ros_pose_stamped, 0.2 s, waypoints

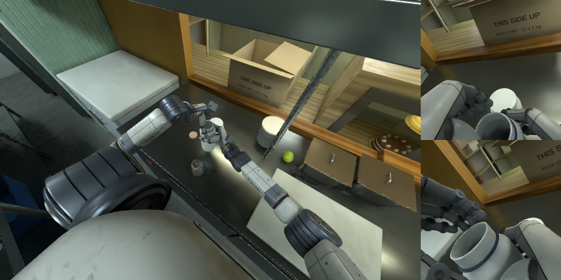R 397 307 148, -26 92 -31, 96 27 1, 48, tips 16 16 124, 21 78 124, 4 80 125, -12 85 121, -28 88 110. L 401 293 209, 18 -23 -96, -86 -50 -4, 79, tips 15 0 124, 21 -94 125, 4 -94 125, -13 -94 122, -27 -93 108. Head 37 54. Camera 98 44 650, 46 35 -81, 61 -80 0
right_pose: {position: {x: 0.3971, y: 0.3073, z: 0.1480}, orientation: {x: -0.486, y: -0.646, z: -0.357, w: 0.468}}
right_gripper: {position: 0.0477}
right_thumb: {thumb_x: 0.0165, thumb_y: 0.0164, thumb_z: 0.1235}
right_index: {index_x: 0.0214, index_y: 0.0780, index_z: 0.1245}
right_middle: {middle_x: 0.0040, middle_y: 0.0802, middle_z: 0.1251}
right_ring: {ring_x: -0.0124, ring_y: 0.0850, ring_z: 0.1215}
right_little: {little_x: -0.0278, little_y: 0.0880, little_z: 0.1096}
left_pose: {position: {x: 0.4012, y: 0.2926, z: 0.2088}, orientation: {x: 0.855, y: -0.496, z: 0.138, w: 0.057}}
left_gripper: {position: 0.0792}
left_thumb: {thumb_x: 0.0152, thumb_y: 0.0003, thumb_z: 0.1244}
left_index: {index_x: 0.0211, index_y: -0.0943, index_z: 0.1253}
left_middle: {middle_x: 0.0037, middle_y: -0.0937, middle_z: 0.1254}
left_ring: {ring_x: -0.0128, ring_y: -0.0937, ring_z: 0.1220}
left_little: {little_x: -0.0271, little_y: -0.0932, little_z: 0.1077}
head: {pan: 0.650, tilt: 0.950}

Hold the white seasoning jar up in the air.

right_pose: {position: {x: 0.3972, y: 0.3073, z: 0.1486}, orientation: {x: -0.486, y: -0.646, z: -0.357, w: 0.468}}
right_gripper: {position: 0.0324}
right_thumb: {thumb_x: 0.0211, thumb_y: 0.0719, thumb_z: 0.0982}
right_index: {index_x: 0.0203, index_y: 0.0441, index_z: 0.1149}
right_middle: {middle_x: 0.0043, middle_y: 0.0600, middle_z: 0.1197}
right_ring: {ring_x: -0.0116, ring_y: 0.0735, ring_z: 0.1206}
right_little: {little_x: -0.0258, little_y: 0.0860, little_z: 0.1096}
left_pose: {position: {x: 0.4018, y: 0.2919, z: 0.2167}, orientation: {x: 0.858, y: -0.493, z: 0.134, w: 0.055}}
left_gripper: {position: 0.0788}
left_thumb: {thumb_x: 0.0151, thumb_y: 0.0003, thumb_z: 0.1246}
left_index: {index_x: 0.0209, index_y: -0.0936, index_z: 0.1251}
left_middle: {middle_x: 0.0038, middle_y: -0.0939, middle_z: 0.1255}
left_ring: {ring_x: -0.0127, ring_y: -0.0932, ring_z: 0.1217}
left_little: {little_x: -0.0272, little_y: -0.0950, little_z: 0.1071}
